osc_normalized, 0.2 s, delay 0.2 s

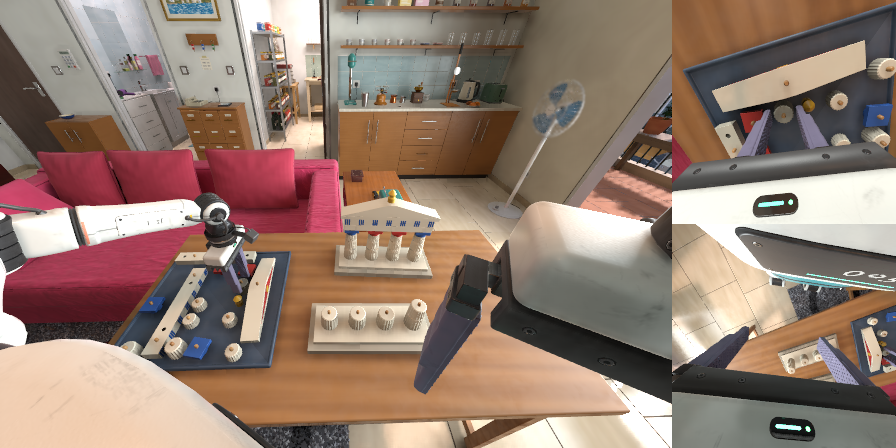R 248 -61 374, 0 0 -100, 1 100 0, 128. L 382 492 52, 0 1 -100, -91 -40 0, 45. Base. Camera 146 41 593, 69 38 -61, 48 -88 0

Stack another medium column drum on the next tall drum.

[0.000, 0.000, 0.000, 0.000, 0.000, 0.000, -1.00, 0.005, 0.001, -0.018, 0.000, 0.000, 0.000, 0.29, 0.000, 0.000, 0.000]
